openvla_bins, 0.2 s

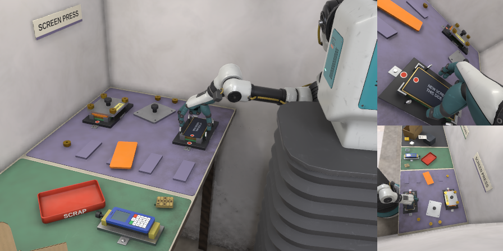R 24 -2 1306, -4 85 52, -96 -18 22, 84, tips 15 -3 124, 23 96 125, 7 96 125, -10 40 65, -22 40 58. Base. Camera 687, 4 -86 -50

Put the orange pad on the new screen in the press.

128 120 122 128 128 128 224 128 128 128 128 128 128 128 128 128 128 128 128 129 128 129 128 128 128
